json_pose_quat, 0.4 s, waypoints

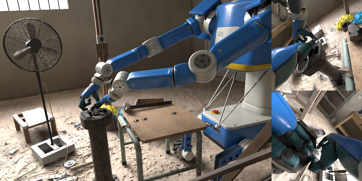R 777 -180 427, 0 0 -100, 97 26 0, 23, tips 16 19 107, 18 68 108, 6 44 66. L 690 -86 416, -2 -11 -99, -65 76 -6, 28, tips 55 -104 74, 26 -141 100, 4 -153 102. Base. Camera 800 842 806, -24 -93 -28, -96 27 -7
{"right": {"position": [0.777, -0.180, 0.427], "rotation": [0.002, 0.610, 0.793, 0.000], "gripper": 0.023, "thumb": [0.016, 0.019, 0.107], "index": [0.018, 0.068, 0.108], "middle": [0.006, 0.044, 0.066]}, "left": {"position": [0.690, -0.086, 0.416], "rotation": [0.030, 0.346, -0.937, 0.046], "gripper": 0.028, "thumb": [0.055, -0.104, 0.074], "index": [0.026, -0.141, 0.100], "middle": [0.004, -0.153, 0.102]}, "base": [0.000, 0.000, 0.000]}

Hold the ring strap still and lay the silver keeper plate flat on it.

{"right": {"position": [0.777, -0.180, 0.432], "rotation": [0.002, 0.613, 0.790, 0.000], "gripper": 0.022, "thumb": [0.016, 0.020, 0.107], "index": [0.017, 0.073, 0.108], "middle": [0.006, 0.043, 0.074]}, "left": {"position": [0.689, -0.085, 0.414], "rotation": [0.032, 0.351, -0.935, 0.041], "gripper": 0.027, "thumb": [0.055, -0.104, 0.075], "index": [0.027, -0.143, 0.097], "middle": [0.004, -0.150, 0.105]}, "base": [0.000, 0.000, 0.001]}
